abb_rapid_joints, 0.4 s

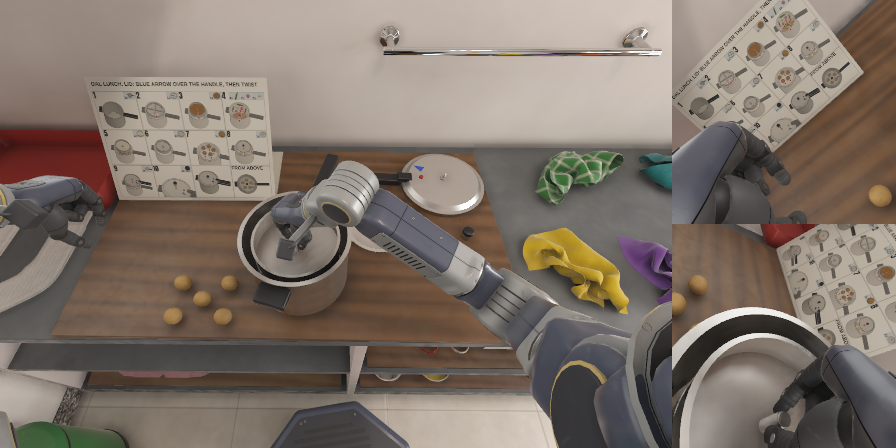R joints 23 39 -66 101 31 -79 11, 458 16 152, 0 -2 -100, 72 69 -2, 3, tips 16 34 124, 16 59 125, 6 45 62, -10 42 56, -22 42 51. L joints 66 45 -43 108 52 -99 -10, 460 337 256, 0 0 -100, -96 27 0, 14, tips 15 -26 124, 15 -67 125, 7 -44 74, -10 -40 66, -21 -40 59. Torso joints 643. Base. Head -9 54. Camera 105 -9 694, 57 -9 -82, -15 -99 0
T_ROB_R: MoveAbsJ [22.5,39.2,-65.8,101.3,30.9,-78.6,10.8], vmax, fine, tool0;
T_ROB_R: g_MoveTo 2.7;
T_ROB_R: Set_thumb [16.0,34.4,123.7];
T_ROB_R: Set_index [16.5,59.3,125.5];
T_ROB_R: Set_middle [6.4,44.8,62.5];
T_ROB_R: Set_ring [-10.1,42.3,56.2];
T_ROB_R: Set_little [-21.8,41.6,51.2];
T_ROB_L: MoveAbsJ [66.0,45.1,-43.4,108.0,51.7,-98.6,-9.8], vmax, fine, tool0;
T_ROB_L: g_MoveTo 14.5;
T_ROB_L: Set_thumb [15.1,-26.0,124.2];
T_ROB_L: Set_index [15.4,-67.4,124.9];
T_ROB_L: Set_middle [6.6,-43.6,73.7];
T_ROB_L: Set_ring [-10.0,-40.3,65.8];
T_ROB_L: Set_little [-21.2,-39.5,59.2];
Set_torso [643.0];
Set_base [0.0,0.0,0.0];
Set_head [-8.5,54.5];

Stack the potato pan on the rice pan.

T_ROB_R: MoveAbsJ [22.5,39.2,-65.8,101.5,31.0,-78.8,10.9], vmax, fine, tool0;
T_ROB_R: g_MoveTo 9.6;
T_ROB_R: Set_thumb [15.8,28.6,124.0];
T_ROB_R: Set_index [14.7,64.0,125.6];
T_ROB_R: Set_middle [6.3,44.8,62.4];
T_ROB_R: Set_ring [-10.6,41.8,56.6];
T_ROB_R: Set_little [-21.2,40.8,51.8];
T_ROB_L: Set_thumb [14.9,-26.7,124.2];
T_ROB_L: Set_index [15.2,-67.1,124.7];
T_ROB_L: Set_middle [6.5,-43.8,73.7];
T_ROB_L: Set_ring [-10.1,-40.4,65.2];
T_ROB_L: Set_little [-21.4,-39.6,58.6];
Set_head [-8.3,54.5];
